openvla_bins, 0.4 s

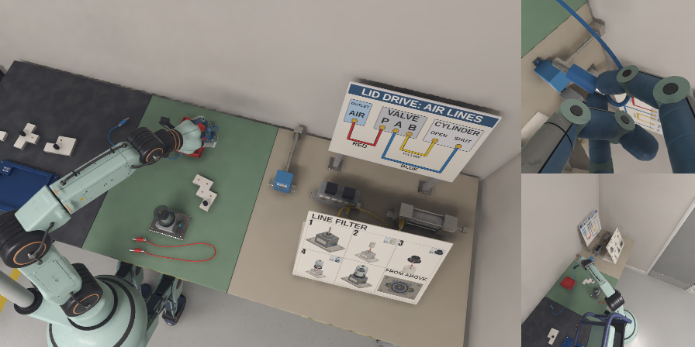R -144 -125 1208, 57 -22 79, 69 -40 -61, 18, tips 0 28 101, 9 -7 139, -10 -5 140. Base. Camera 1408, 0 -38 -92

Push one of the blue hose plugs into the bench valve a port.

188 152 132 169 144 167 28 128 128 128 128 128 128 128 128 128 128 128 128
